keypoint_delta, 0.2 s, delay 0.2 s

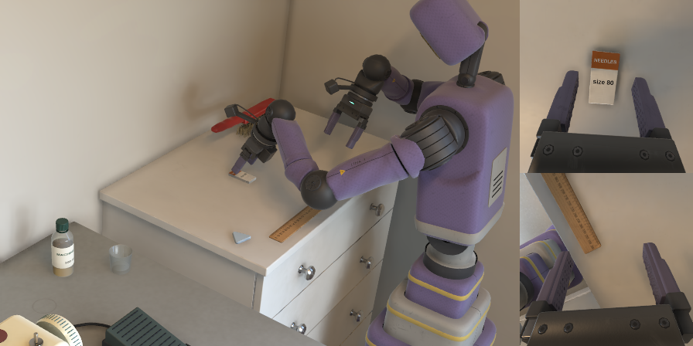R 274 899 1803, -38 88 -28, -60 0 80, 68. L 58 980 1778, -38 89 25, 56 0 83, 52. Camera 1017, 5 49 87, 100 -10 0

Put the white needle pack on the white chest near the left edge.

R500500500 L499506500499499501499500501
